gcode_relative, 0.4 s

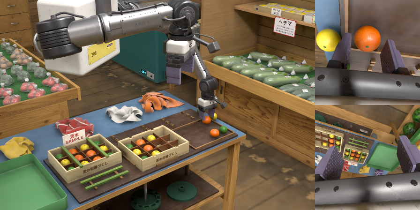R 537 -313 608, 0 0 -100, 0 -100 0, 94. L 391 497 59, -1 0 -100, -50 -86 0, 52. Base. Camera 901 -1306 1019, -36 82 -44, 92 40 0

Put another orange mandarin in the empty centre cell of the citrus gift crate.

T2 G91 G1 X0.0 Y0.3 Z-7.9 A-0.4 B-0.3 C0.0 S52.4
